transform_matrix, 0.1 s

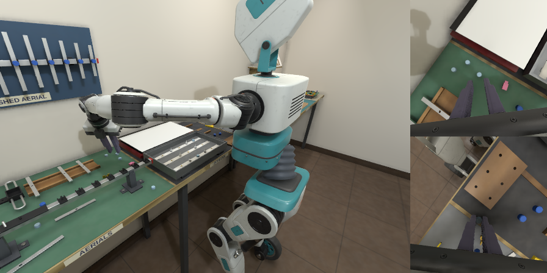R 306 -248 818, 0 0 -100, 87 50 0, 14. L 558 416 871, 24 -29 -93, -77 -64 0, 26. Base. Camera -232 754 1306, 56 -71 -42, -78 -63 3
right matrix: -0.496 0.868 -0.002 0.306 0.868 0.496 -0.003 -0.248 -0.001 -0.004 -1.000 0.818; gripper: 0.014
left matrix: 0.589 -0.771 0.243 0.558 -0.716 -0.637 -0.287 0.416 0.375 -0.005 -0.927 0.871; gripper: 0.026
base: 0.000 0.000 0.000

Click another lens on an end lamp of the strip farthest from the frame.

right matrix: -0.496 0.868 -0.001 0.306 0.868 0.496 -0.003 -0.227 -0.002 -0.002 -1.000 0.846; gripper: 0.000
left matrix: 0.589 -0.771 0.243 0.558 -0.716 -0.637 -0.287 0.416 0.376 -0.005 -0.927 0.871
